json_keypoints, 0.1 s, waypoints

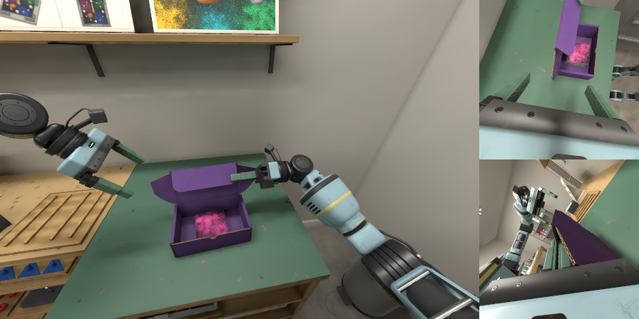R 580 -82 168, 0 100 0, 69 0 -72, 2. L 585 179 220, 11 -58 -81, -99 0 -14, 107. Base. Head -12 34. Camera 209 -18 486, 81 -17 -56, -21 -98 0
{"right": {"points": [580.0, -202.1, 168.5, 572.8, -82.0, 176.1, 587.9, -82.1, 160.2]}, "left": {"points": [571.8, 248.7, 316.4, 522.7, 178.9, 211.0, 648.1, 178.8, 228.6]}, "base": [0.0, 0.0, 0.000], "head": [-0.211, 0.590]}

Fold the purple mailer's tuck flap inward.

{"right": {"points": [567.2, -197.9, 184.0, 564.4, -77.8, 193.5, 570.4, -77.9, 173.9]}, "left": {"points": [571.8, 248.3, 315.6, 522.6, 177.5, 210.9, 648.1, 178.4, 227.9]}, "base": [0.1, 0.3, 0.000], "head": [-0.194, 0.590]}
